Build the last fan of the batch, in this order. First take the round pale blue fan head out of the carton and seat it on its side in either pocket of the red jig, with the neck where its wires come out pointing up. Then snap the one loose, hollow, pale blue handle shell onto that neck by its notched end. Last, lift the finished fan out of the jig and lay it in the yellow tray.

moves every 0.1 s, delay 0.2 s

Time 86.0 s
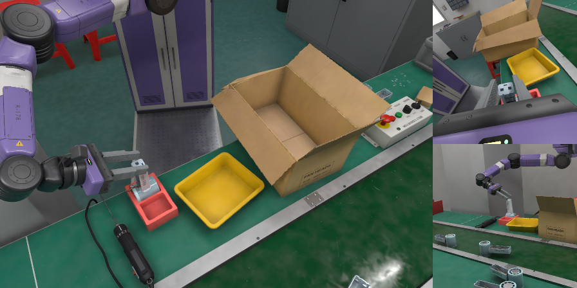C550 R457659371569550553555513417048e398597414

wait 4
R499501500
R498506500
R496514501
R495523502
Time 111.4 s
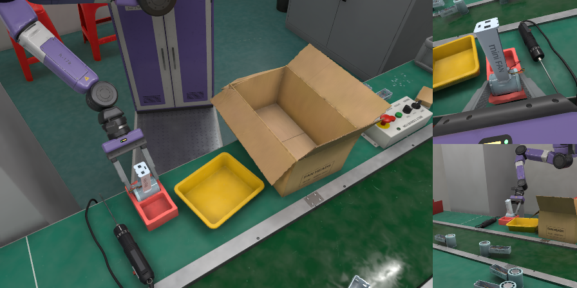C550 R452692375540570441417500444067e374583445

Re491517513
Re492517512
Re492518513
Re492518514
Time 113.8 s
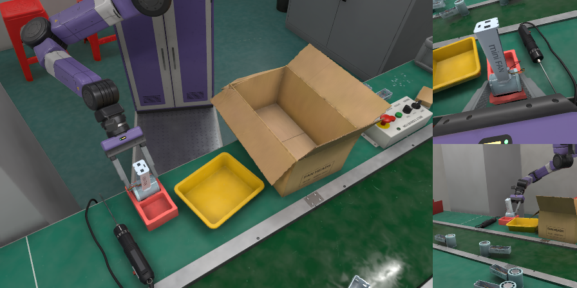C550 R452689375540570441417500445067e367636477

R505480500503503500500e499490487
R508482501506505500500e500489480
R512485501508507500500e503490472
R517488502510509499500
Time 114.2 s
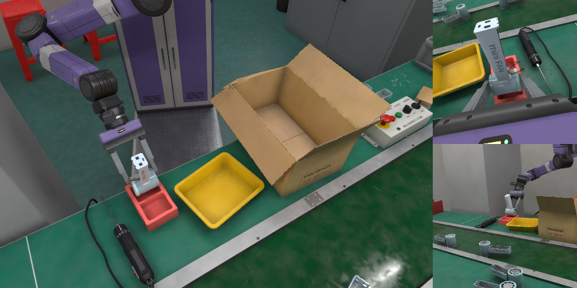C550 R453681375538572443416502446067e366631473

R521490502512510498500
R524493502514511498500
R526495503514511498500
R528497504514511498500
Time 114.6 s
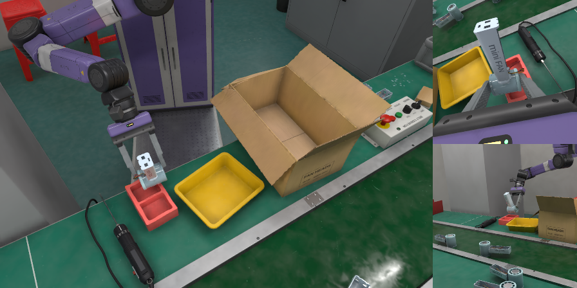C550 R460676375532580450409511459067e369628459

R528498504514512499500e523491455
R528498504514512499500e524491458
R529498503514511498500e525495463
R529499504514511498500e526499467
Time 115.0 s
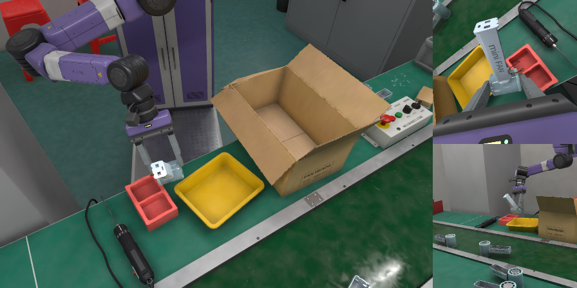C550 R472675377527589464404520479067e378625438

R528500504514511498500e527499470
R528501504513511498500e527500473
R528501504513511498500e527501476
R528502504514512498500e528503478
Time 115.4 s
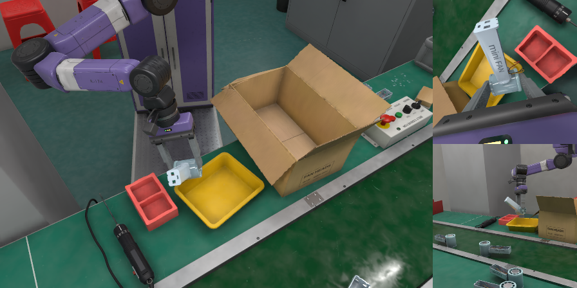C550 R485675378524595480403525501067e390623423

R528503504514512498500e526504481
R527504505514511498500
R525504504514511498500
R523506504513512498500
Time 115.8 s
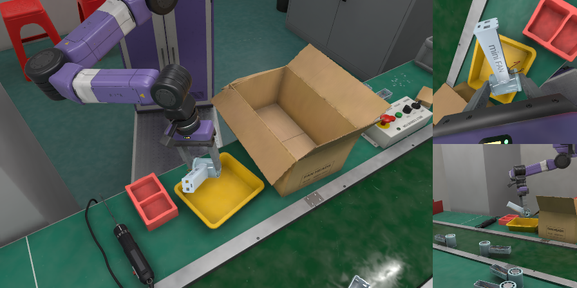C550 R497677380524597496406524524067e403624413

R521507504513512498500
R518509503514511498500
R514511502514511498500
R511512502513512498500
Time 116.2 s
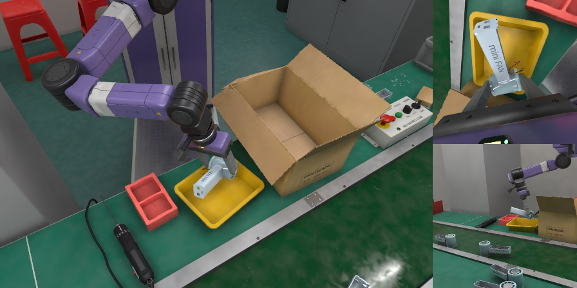C550 R508680382528595513413519546067e413629408

R509512501513511498500
R506511501513510498500e506511501
R504510501511509498500e504509502
R502509501509508499500
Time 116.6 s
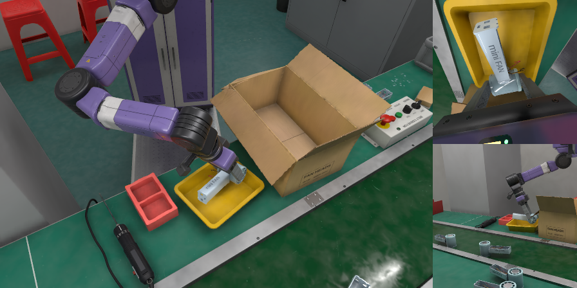C550 R513686382534590528423509563067e418635407

R502507501507506499500
R501504501504504499500
R500501500502502499500
hold
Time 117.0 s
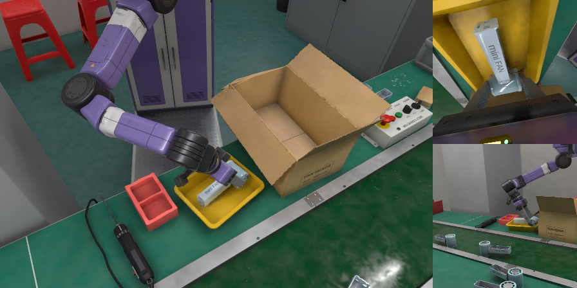C550 R515690382540584536431501573067e420639409

hold
R499500500501500501500
R499502499502500501500
R499503500502500500500
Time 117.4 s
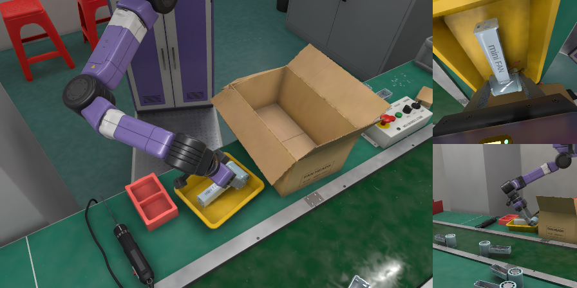C550 R515691382541583537433500574067e420640409

R500503501501500499500
R500503500501500499500
R499503500501500499500
R500502500501500499500
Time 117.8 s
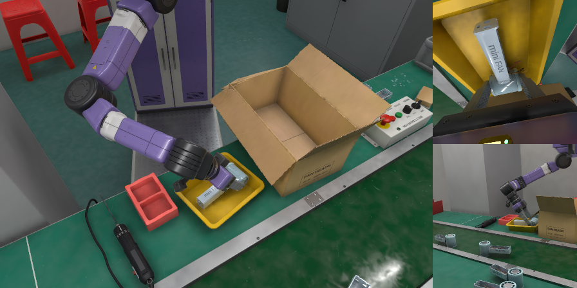C550 R514693382541582539433498574067e421641409

R500501500501500499500
R500501501
hold
R500500501500500500500
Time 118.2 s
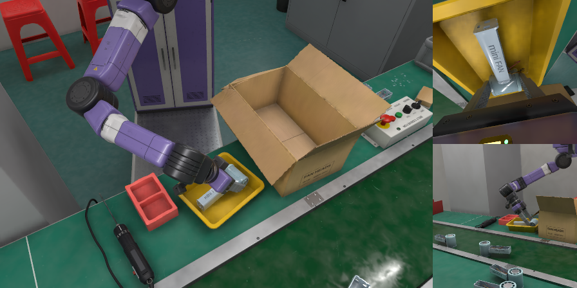C550 R514694382542581541433497574067e421642409

hold
R500501501
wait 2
R500500500
R500499500501500500500
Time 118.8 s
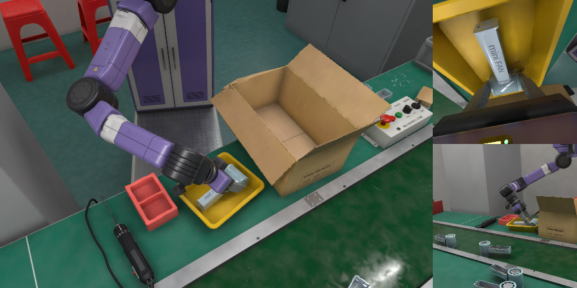C550 R514695382543580541433498574067e421643410

hold
R500499501
hold
R500499501500500500510
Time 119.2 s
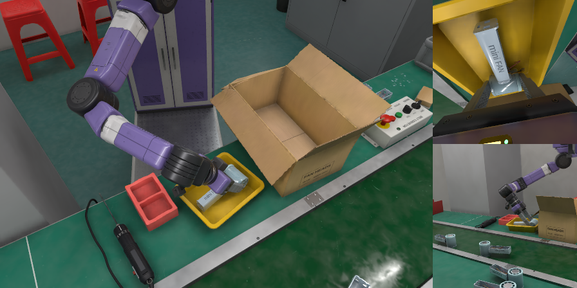C550 R514695382543580542433498574067e421643410

R500499500500500500505
hold
hold
hold
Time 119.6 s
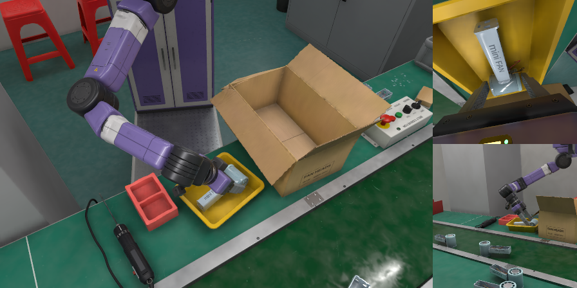C550 R514695382543580542433498574077e421643410

hold
R500498501500500500514
hold
hold
hold
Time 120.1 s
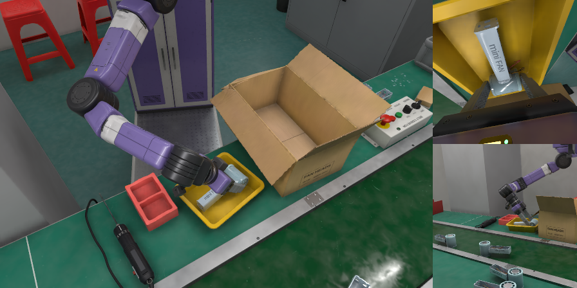C550 R515694382543580542433498574080e421643410

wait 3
R498497500
R497494498
R496489496
R494485495
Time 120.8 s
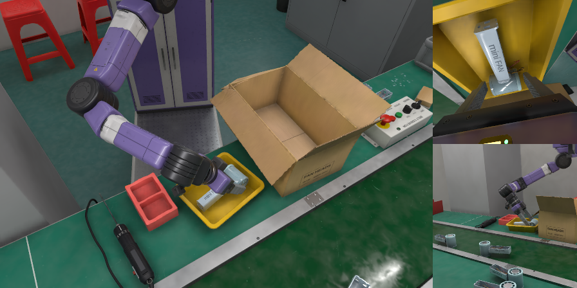C550 R514694382543580542433498574086e421643410

R492479493
R491474492e496484494
R491468492e495480493
R491464492e496480494
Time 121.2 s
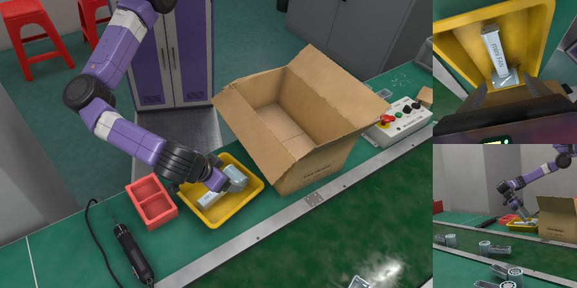C550 R511687379543580542433498574086e420640409

R492465493e498481494
R494470495e498483495
R496478497
R497485498
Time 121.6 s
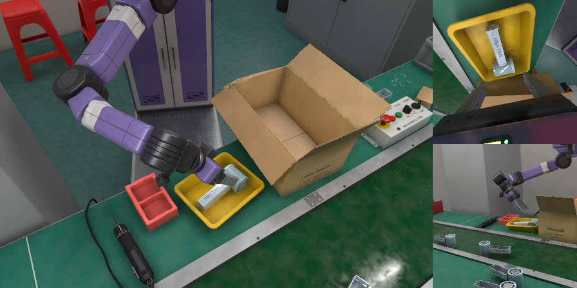C550 R507672375543580542433498574086e418631406

hold
R500498500
hold
hold
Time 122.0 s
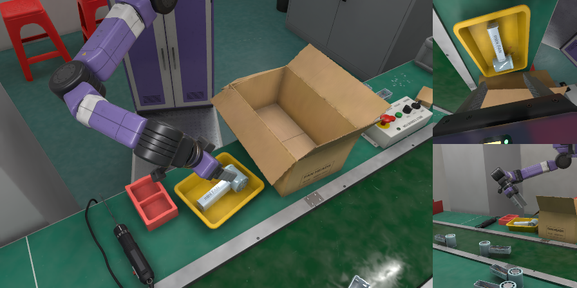C550 R506667374543580542433498574086e418627405

hold
hold
hold
hold
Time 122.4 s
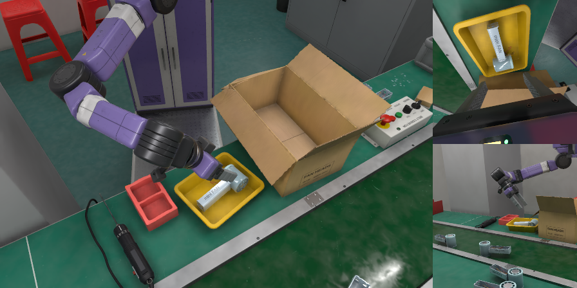C550 R506667374543580542433498574086e418627405

hold
hold
hold
hold
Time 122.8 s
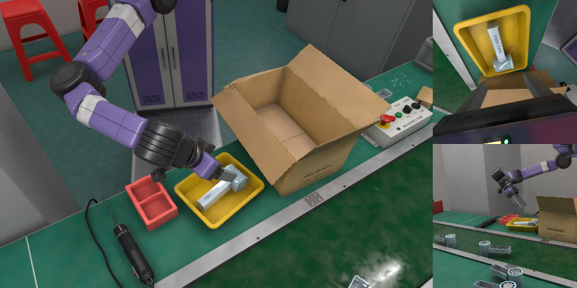C550 R506667374543580542433498574086e418627405

done
